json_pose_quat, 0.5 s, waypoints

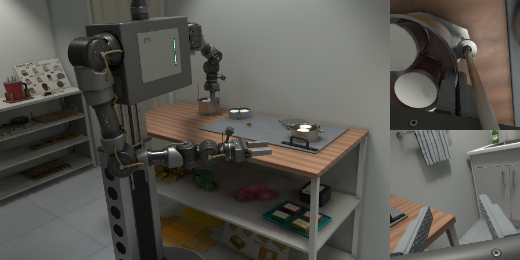R 476 138 932, 80 61 0, 61 -80 0, 64. L -185 776 882, -1 0 -100, 84 -54 0, 3. Base. Camera 1043 -1014 1438, -58 75 -32, 80 59 -7
{"right": {"position": [0.476, 0.138, 0.932], "rotation": [0.227, -0.670, -0.225, -0.670], "gripper": 0.064}, "left": {"position": [-0.185, 0.776, 0.882], "rotation": [0.001, -0.876, -0.481, 0.003], "gripper": 0.003}, "base": [0.000, 0.000, 0.000]}

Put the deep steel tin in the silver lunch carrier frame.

{"right": {"position": [0.476, 0.137, 0.932], "rotation": [0.227, -0.669, -0.225, -0.671]}, "left": {"position": [-0.185, 0.776, 0.870], "rotation": [0.005, -0.876, -0.482, 0.005], "gripper": 0.000}}
